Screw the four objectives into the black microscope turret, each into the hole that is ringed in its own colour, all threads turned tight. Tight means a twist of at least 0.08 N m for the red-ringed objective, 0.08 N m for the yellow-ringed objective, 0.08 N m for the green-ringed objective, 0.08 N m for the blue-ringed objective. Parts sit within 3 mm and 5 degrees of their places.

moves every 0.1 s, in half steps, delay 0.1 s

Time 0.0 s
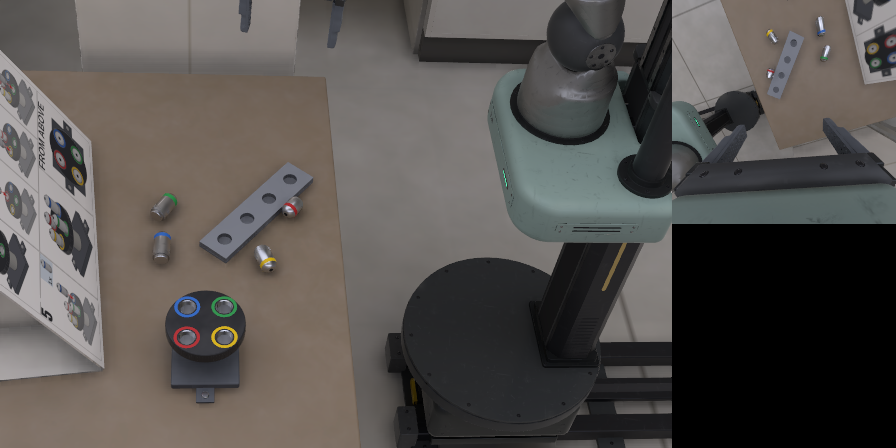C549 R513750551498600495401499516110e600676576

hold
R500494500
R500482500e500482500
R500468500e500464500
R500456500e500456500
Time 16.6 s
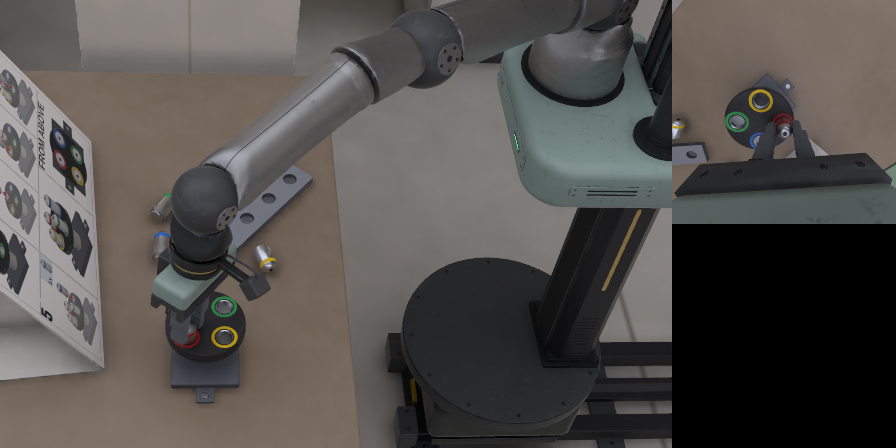C549 R485794456491599492432488428024e555729524

R499502502488606492500
R499502502490608491500
R499502502490608491500
R501502503490608491500
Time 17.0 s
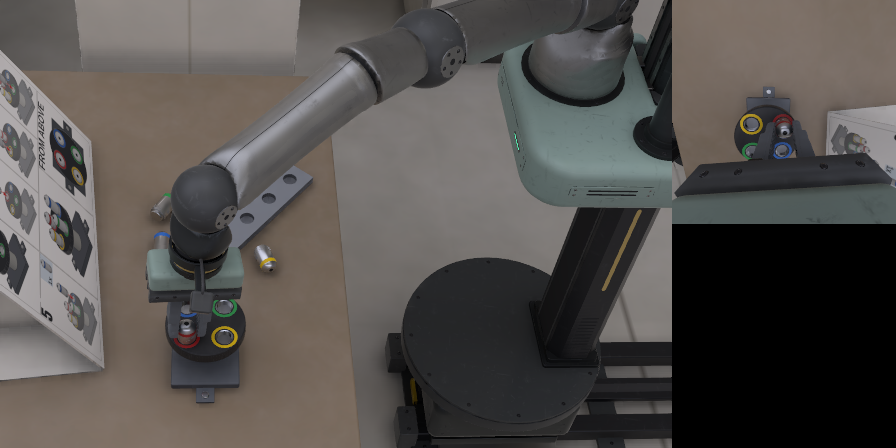C549 R485794456491599491400491501024e556728523

R501502503492600491500
R501502503496562494500
R501502503499522497500
hold
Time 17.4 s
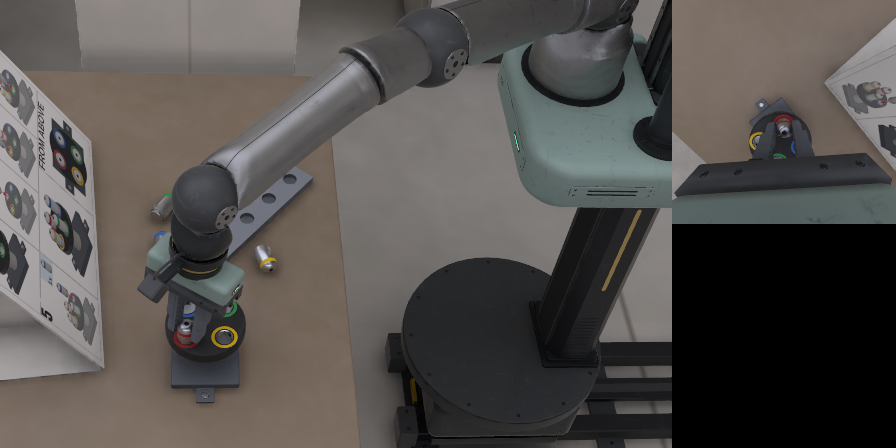C549 R485794456491599491412496548023e556727523

hold
R502502501504472501510
R502502501507442504500
R499500502508414507500
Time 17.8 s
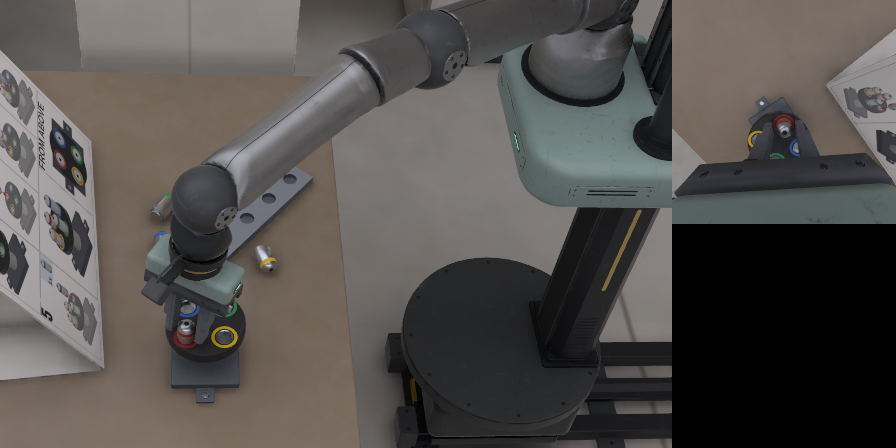C549 R485794456491599492404494529033e556728523

R499498502510394509500
R500500500510384509500
R501500498510384509500
R500500500511384510500
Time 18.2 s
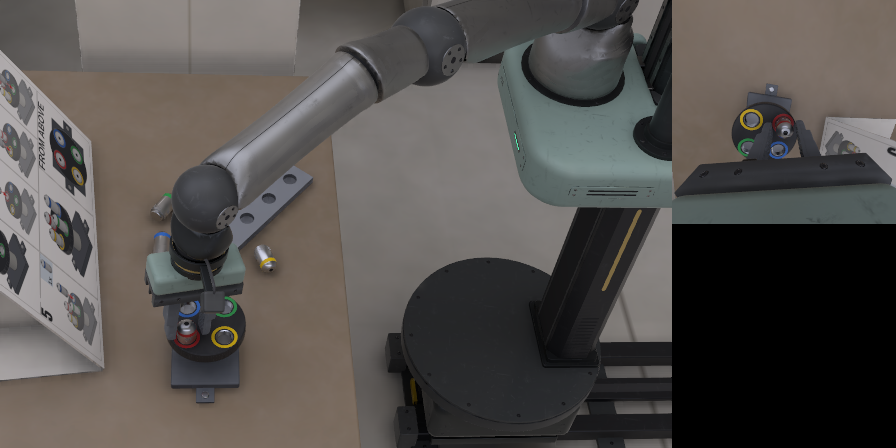C549 R485794456491599491416488447033e555728524

R500498500511384510500
R500500500512384508500
R499500502512384508500e493512508
R500500500510384509500
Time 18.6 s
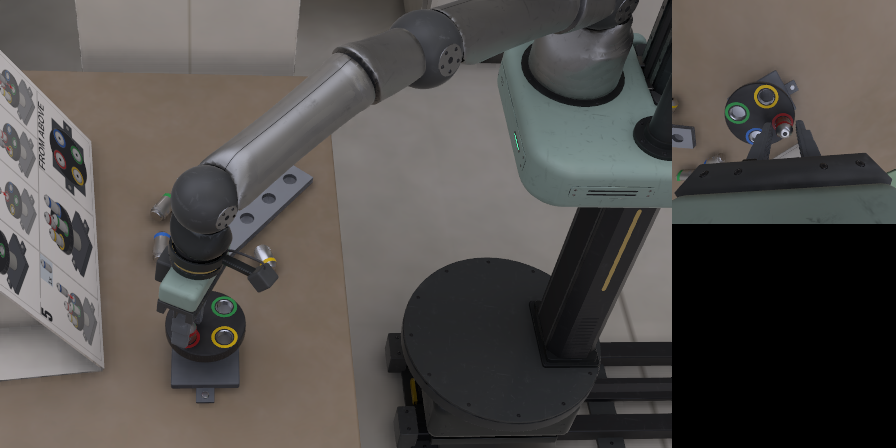C549 R485794456491599492489491401033e554730525

R500500500510384509500
R500500500511384510500
R500502500511384510500
R499500502511384510500
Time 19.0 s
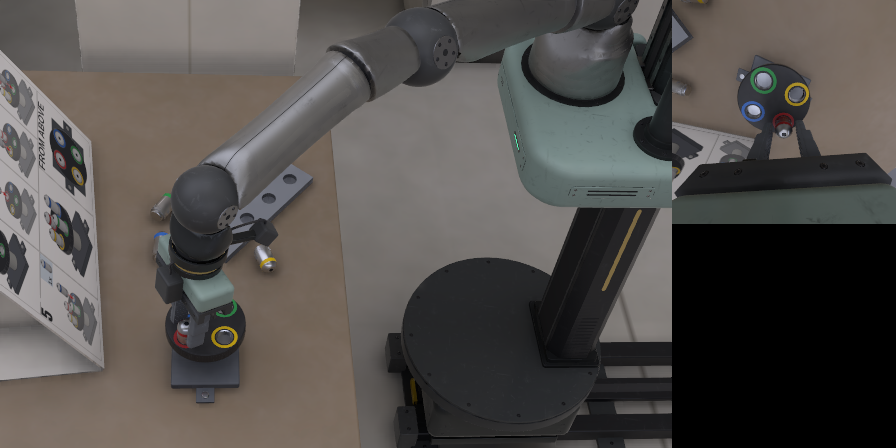C549 R485794456491599492570501429033e554730526

R502500501511384510500
R503500499512384508500
R500500500510384508500
R498500499510384509500
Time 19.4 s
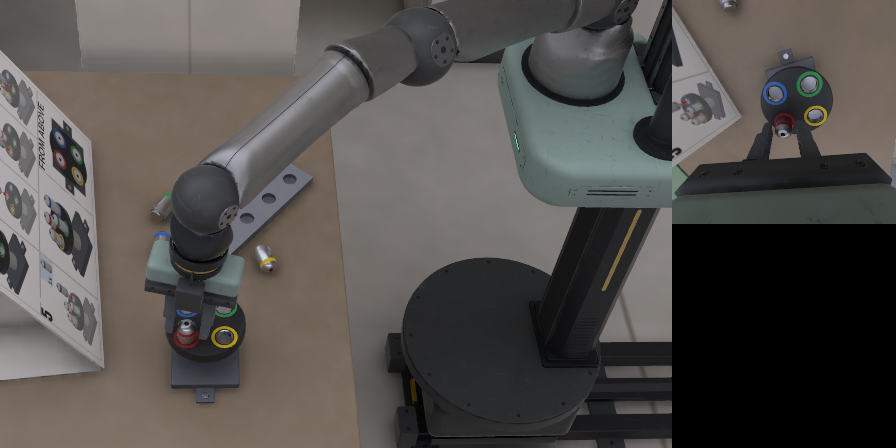C549 R486794456492599492599509510033e553731526

R498498499509384511500
R501500498511384510500
R500500500511384510500
R500500500510386509500
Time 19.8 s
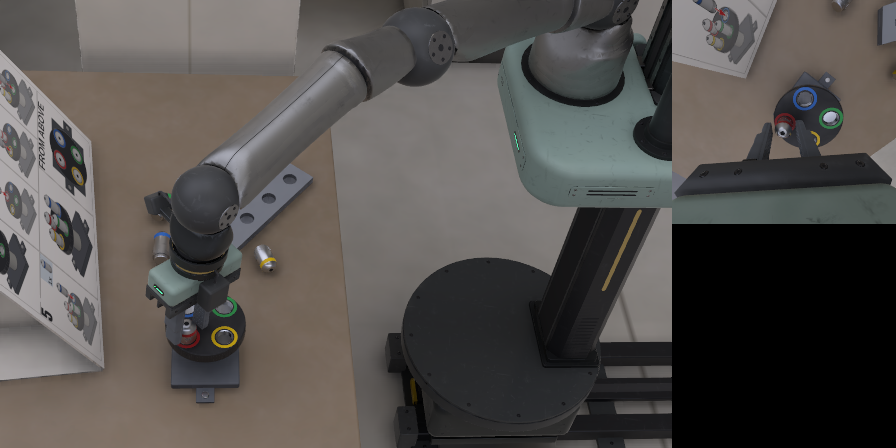C549 R485794456491599492554512583033e553730526

R499498502510384509500
R500500500511384510500
R501500498510392509500
R500500500506434506500
